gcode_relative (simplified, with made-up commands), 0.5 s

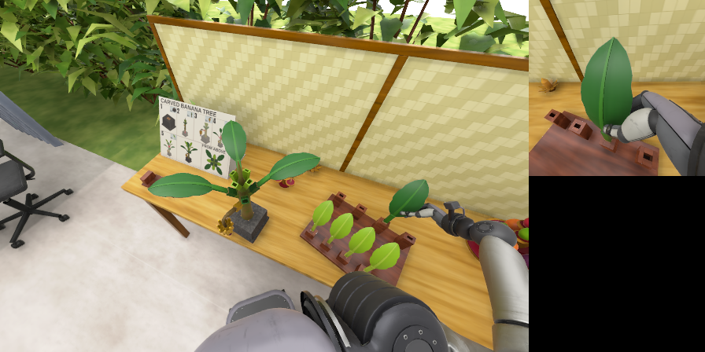R 252 -574 182, 50 54 -68, 49 -82 -29, 5, tips 12 28 105, 18 45 105, 3 47 105, -11 46 102. Base. Camera 121 -25 744, 59 -18 -79, -29 -96 0

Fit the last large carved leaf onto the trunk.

G91 G1 X-0.1 Y-0.7 Z36.3 A0.0 B0.0 C0.0 S0.0
M100 (thumb) 1.3 5.8 -1.7
M100 (index) 0.2 0.3 -0.9
M100 (middle) 0.0 -4.3 -0.1
M100 (ring) -0.3 -2.5 0.6
